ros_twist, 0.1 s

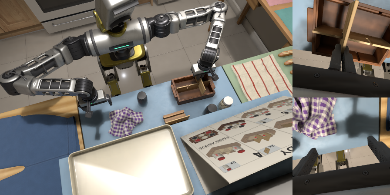R 326 -188 981, 0 0 -100, 0 -100 0, 110. L 299 362 920, 0 0 -100, -5 -100 0, 5. Base. Camera 713 -22 1849, -38 7 -92, 28 96 -4

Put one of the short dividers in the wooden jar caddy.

right_twist: {linear: {x: 0.000, y: 0.000, z: 0.000}, angular: {x: 0.00, y: 0.00, z: 0.00}}
right_gripper: {position: 0.110}
left_twist: {linear: {x: 0.000, y: 0.000, z: -0.025}, angular: {x: 0.00, y: 0.00, z: 0.00}}
left_gripper: {position: 0.000}
cmd_vel: {linear: {x: 0.000, y: 0.000}, angular: {z: 0.00}}
